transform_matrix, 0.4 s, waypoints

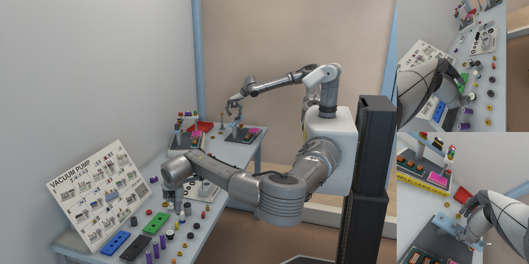R 553 -632 951, 0 -7 -100, 99 -15 1, 43, tips 14 21 134, 25 80 135, 7 81 136, -11 43 71. L 545 377 932, 0 0 -100, -59 81 0, 18, tips 15 -27 134, 17 -75 135, 7 -47 80, -11 -44 71. Base. Camera 145 1240 1583, 31 -88 -36, -95 -31 -5
right matrix: 0.149 0.989 -0.002 0.553 0.986 -0.149 -0.072 -0.632 -0.072 0.008 -0.997 0.951; gripper: 0.043; thumb: 0.014 0.021 0.134; index: 0.025 0.080 0.135; middle: 0.007 0.081 0.136; ring: -0.011 0.043 0.071
left matrix: -0.809 -0.588 0.004 0.545 -0.588 0.809 0.003 0.377 -0.006 0.000 -1.000 0.932; gripper: 0.018; thumb: 0.015 -0.027 0.134; index: 0.017 -0.075 0.135; middle: 0.007 -0.047 0.080; ring: -0.011 -0.044 0.071
base: 0.000 0.000 0.000

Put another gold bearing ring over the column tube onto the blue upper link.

right matrix: 0.150 0.989 -0.005 0.553 0.986 -0.150 -0.072 -0.632 -0.072 0.006 -0.997 0.963; thumb: 0.013 0.021 0.134; middle: 0.007 0.080 0.135
left matrix: -0.809 -0.588 0.004 0.545 -0.588 0.809 0.002 0.377 -0.005 -0.001 -1.000 0.932; index: 0.017 -0.075 0.136
